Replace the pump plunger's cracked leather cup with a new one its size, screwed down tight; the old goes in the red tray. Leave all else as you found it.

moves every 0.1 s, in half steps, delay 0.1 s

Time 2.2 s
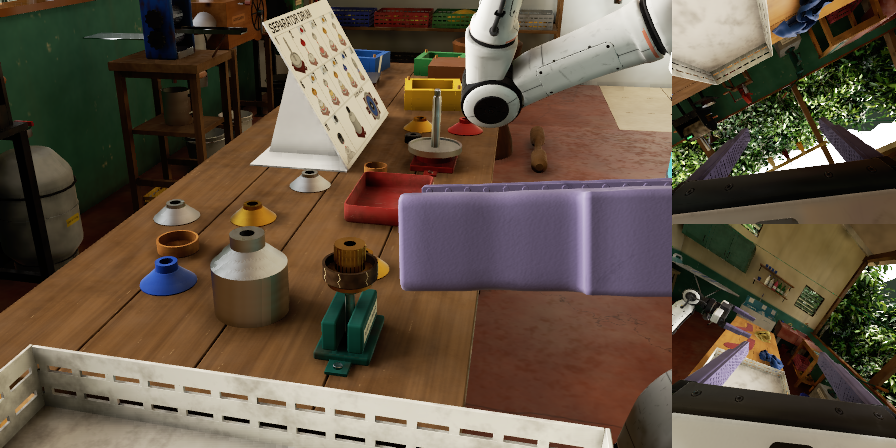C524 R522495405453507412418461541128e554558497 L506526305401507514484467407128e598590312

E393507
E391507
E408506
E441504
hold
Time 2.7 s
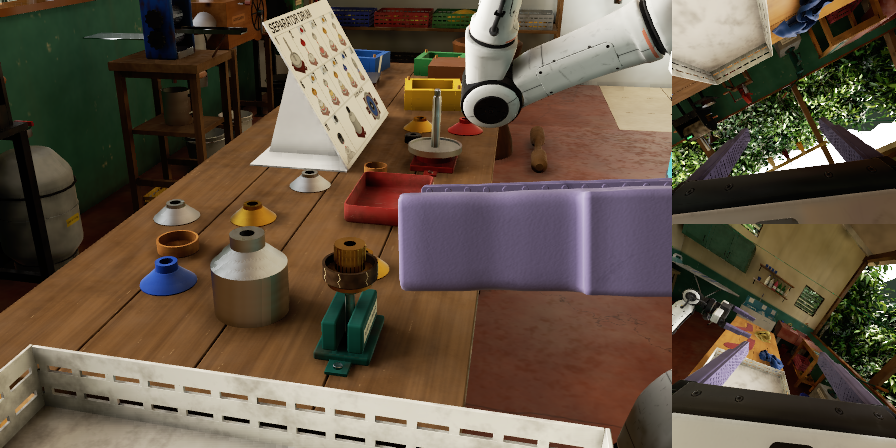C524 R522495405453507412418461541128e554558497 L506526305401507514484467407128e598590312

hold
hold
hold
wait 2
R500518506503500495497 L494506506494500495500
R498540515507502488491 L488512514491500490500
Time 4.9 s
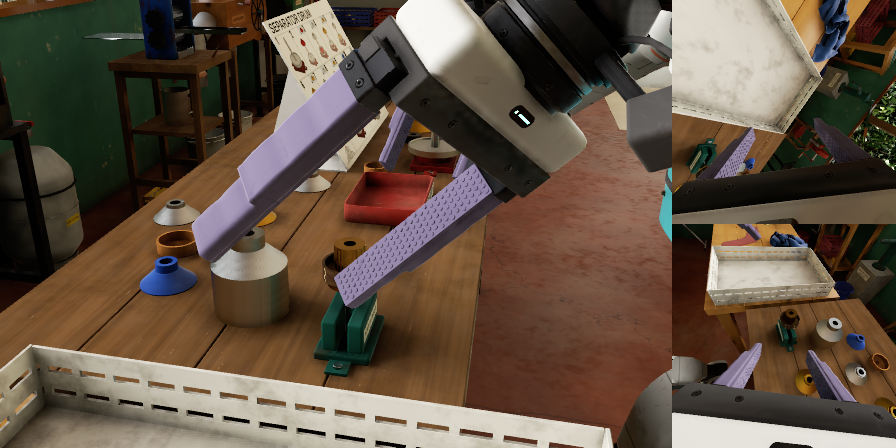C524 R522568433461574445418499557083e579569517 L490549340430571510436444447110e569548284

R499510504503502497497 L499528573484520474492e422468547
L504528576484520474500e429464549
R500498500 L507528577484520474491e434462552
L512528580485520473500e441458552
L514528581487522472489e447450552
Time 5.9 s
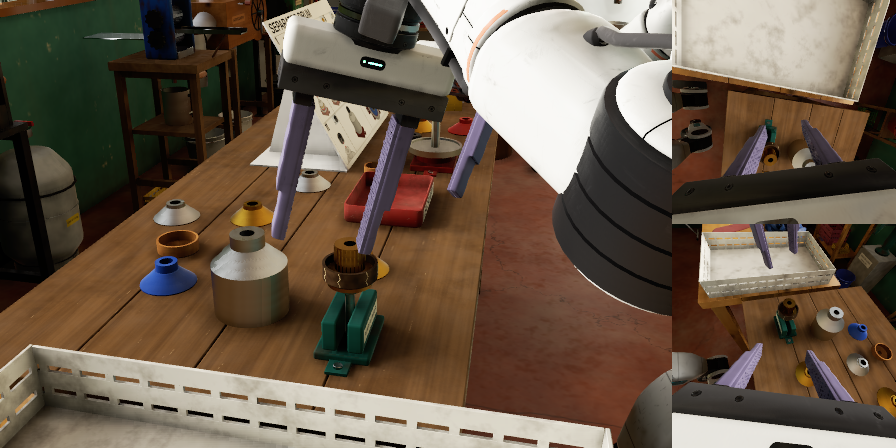C524 R522572435462577448419500558080e579569517 L495565385478597503403478493064e533525316

L522522585494520475496e476464585
L519516569499516482500
L515512548500512487500
L507506523500506494500
L500502508
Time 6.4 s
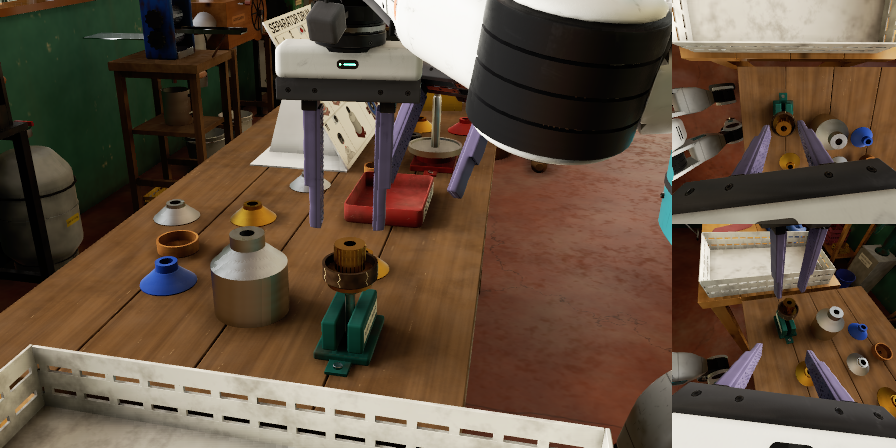C524 R522572435462577448419500558080e579569517 L501570405499600500401499510050e527518336

hold
L500500500
L500502500500500500495
L500510500
L500522500500502500494
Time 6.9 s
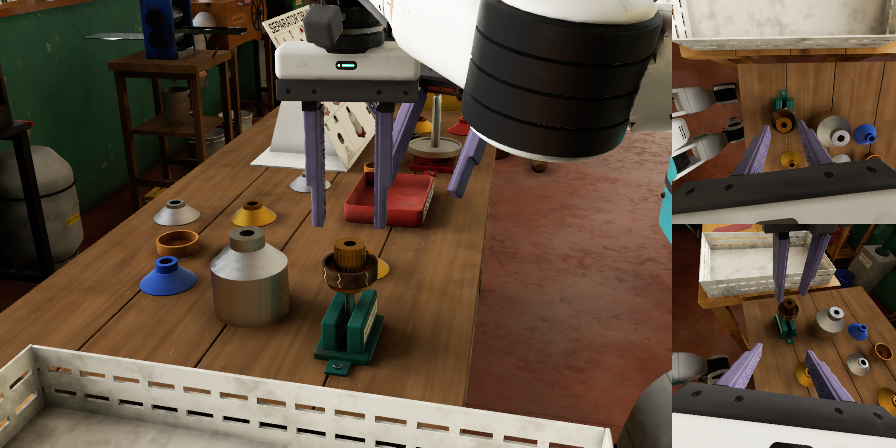C524 R522572435462577448419500558080e579569517 L501571407500600500401500511050e527518338

L500532500
L500536500
L500532500
L500528500
L500518500
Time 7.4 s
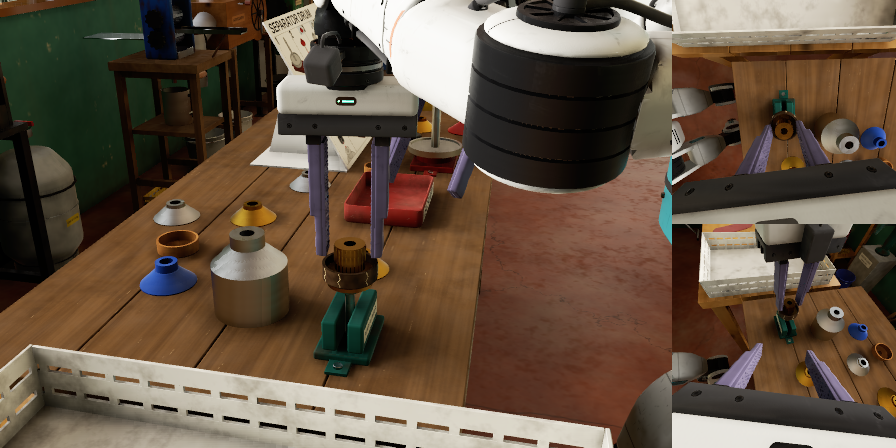C524 R522572435462577448419500558080e579569517 L501579407500600500401500512044e527522337

hold
hold
L500500500502500499460
L500500500502500499460
L500500500500500500460
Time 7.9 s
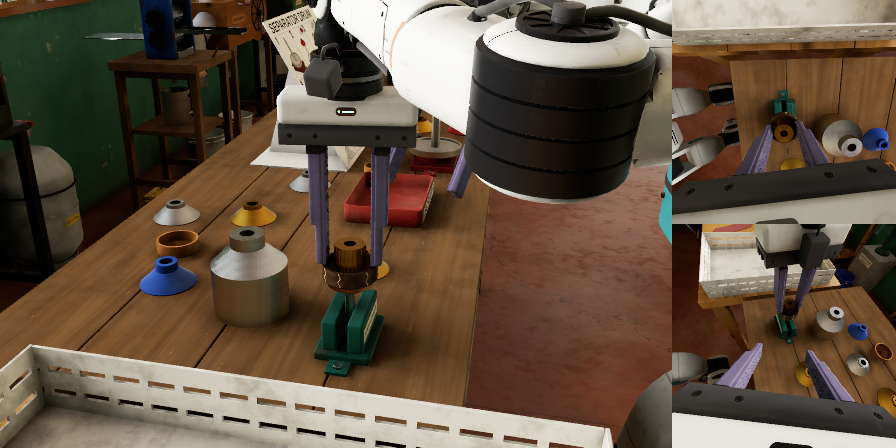C524 R522572435462577448419500558080e579569517 L501581407500600501401500512042e527524337

L500500500500498500490
L500500500500500500490
L500500500500500500490
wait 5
L500500500500454500500
L500500500500408500500
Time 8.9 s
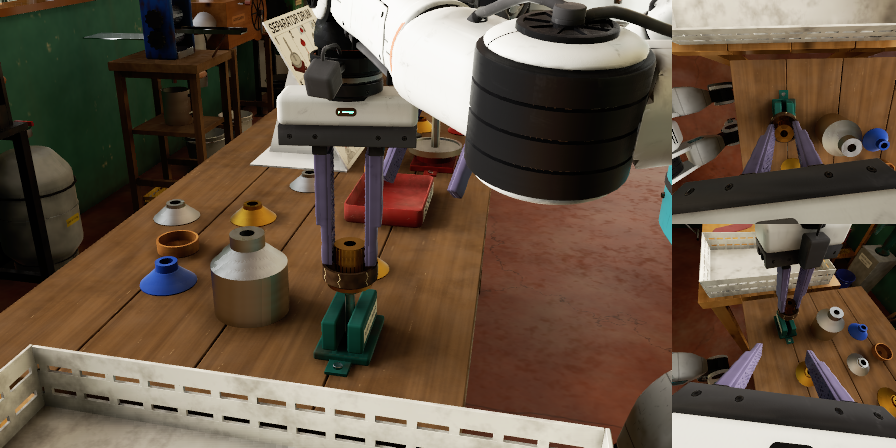C524 R522572435462577448419500558080e579569517 L501581407500600501400500507032e527524336

L500500500500394500500
L498500501500394500500
L498500501500394500500
L498500501500392500500
L498500501500392500500
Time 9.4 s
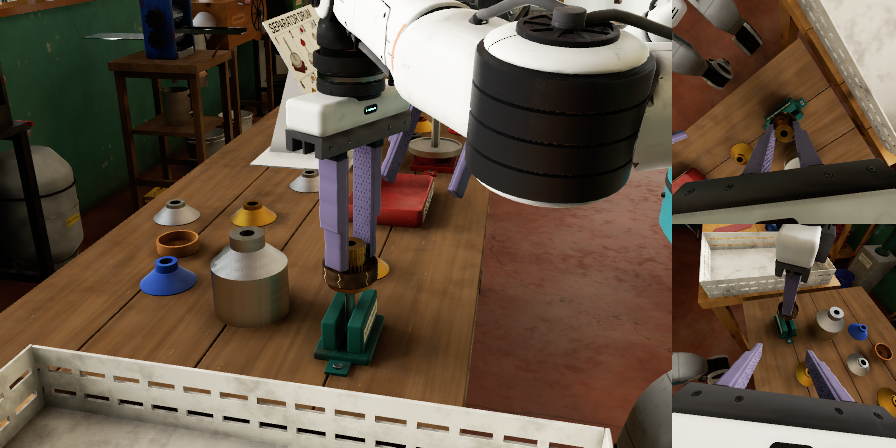C524 R522572435462577448419500558080e579569517 L501581407499600500441500419032e527524336

L498500499500392500500
L498500499500392500500
L498500499500392500500
L498500499500392500500
L497500497500394500500
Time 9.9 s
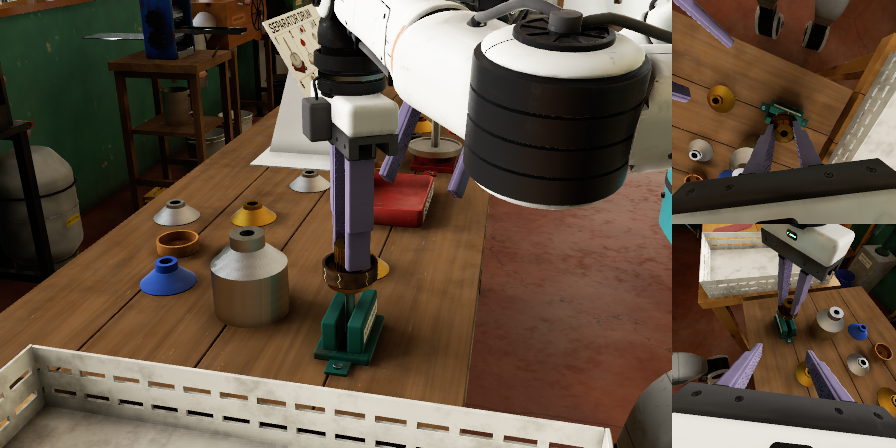C524 R522572435462577448419500558080e579569517 L501581407499600500539500408032e527525337

L497500497500394500500
L497500497500392500500
L499500496500392500500
L499500496500400500500
L499500496500438500500
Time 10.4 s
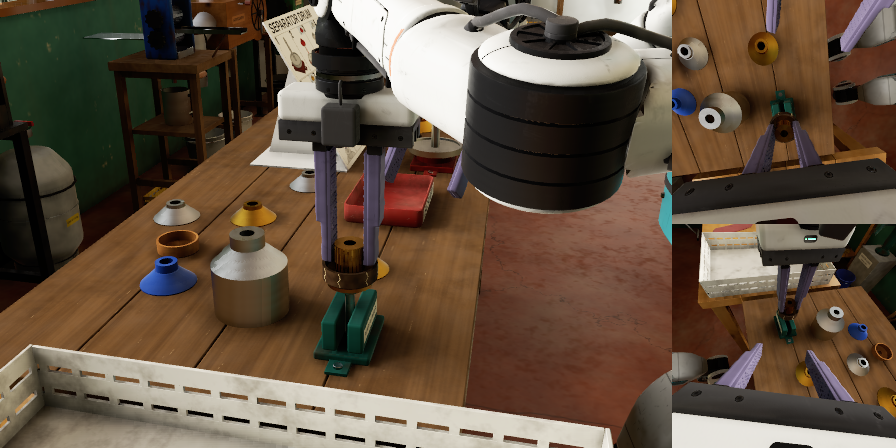C524 R522572435462577448419500558080e579569517 L501581407500600500599500484032e527526338

L499500496500478500500
hold
hold
L501500496500500500512
hold
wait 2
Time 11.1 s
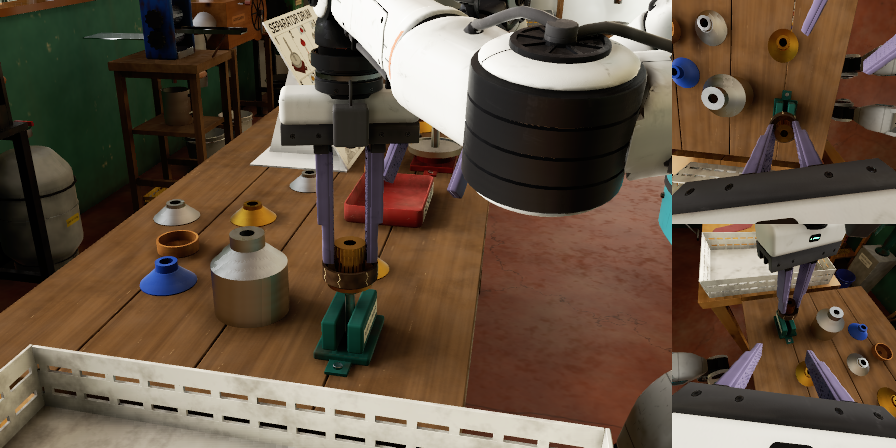C524 R522572435462577448419500558080e579569517 L501581407500600500600500503032e527526338

L499500498
hold
L500500500500508500500
L500500500500546500500
L500500500500586500500
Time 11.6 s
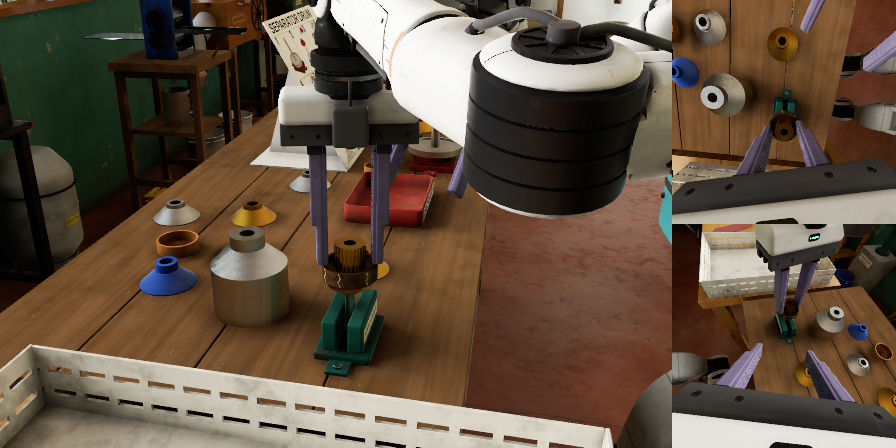C524 R522572435462577448419500558080e579569517 L501581406500600500600500500044e527526337

L500500500500604500500
L500500500500608500500
L500500500500608500500
L500500500500606500500
L500498500500606500500
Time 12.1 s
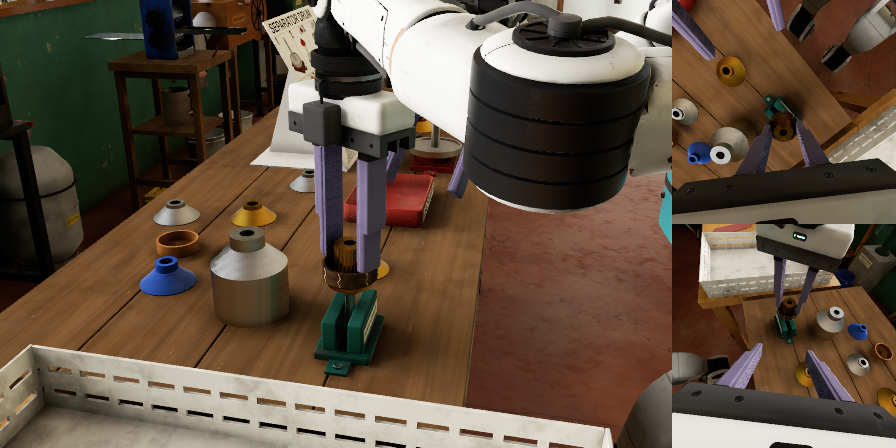C524 R522572435462577448419500558080e579569517 L501581407500600500560500420044e527525337

L500498500500608500500
L500500500500608500500
L500500500500608500500
L498500501500608500500
L498500501500606500500
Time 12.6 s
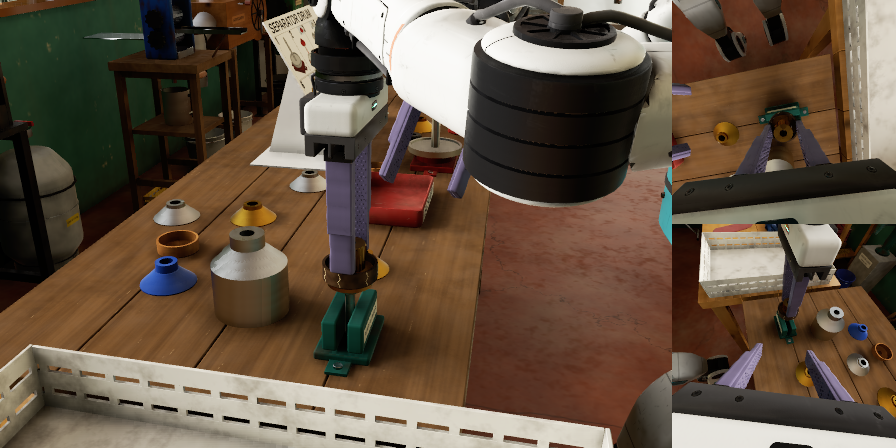C524 R522572435462577448419500558080e579569517 L501581407500600500462500408044e527524337

L501500502502606499500
L502500501502608499500
L500500500500608500500
L500500500500608500500
L500500500500608500500
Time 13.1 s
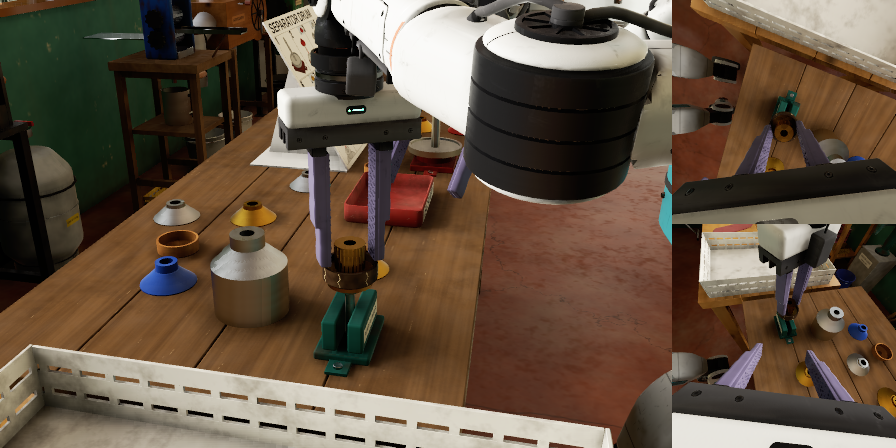C524 R522572435462577448419500558080e579569517 L501581407500600500401500485044e527524337

L500500500500606500500
L500500500500606500500
L500500500500608500500
L500500500500608500500
L500500500500608500500
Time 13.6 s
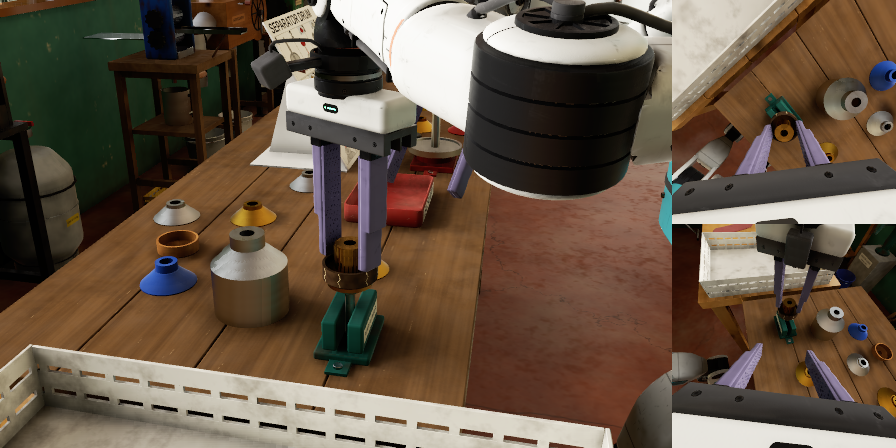C524 R522572435462577448419500558080e579569517 L501581407500600500436500577044e527523337

L500500500500608500500
L500500500500606500500
L500500500500606500500
L500500500500608500500
L500500500500608500500
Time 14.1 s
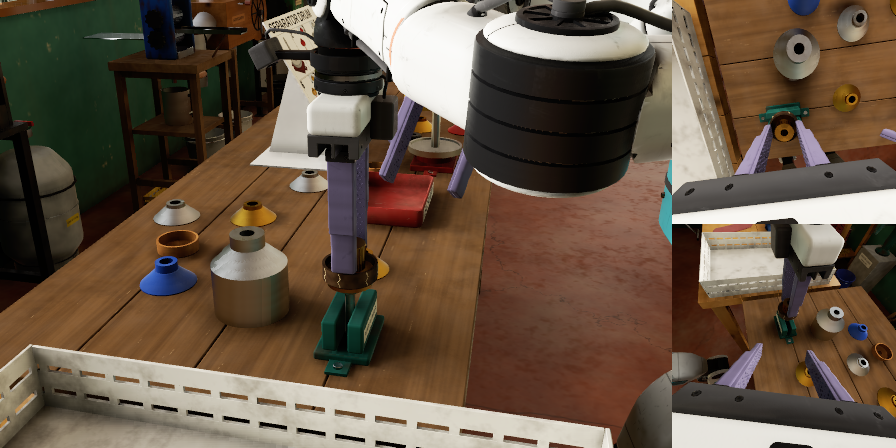C524 R522572435462577448419500558080e579569517 L501581407500600500532500595044e527523337

L500500500500600500500
L500500500498562501500
hold
L500500500500502500500
L499500498500500500460
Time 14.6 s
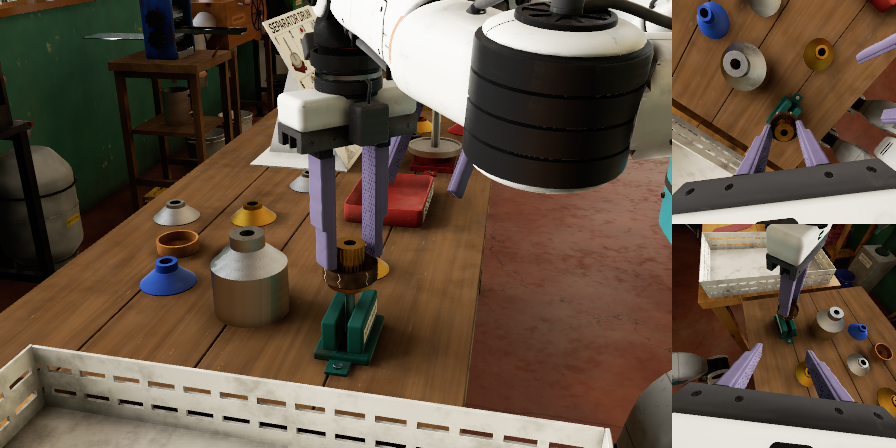C524 R522572435462577448419500558080e579569517 L501581407500600499585500552044e527523337

L499500498500500500460
L500500500500500500460
hold
hold
L498500499500500500468
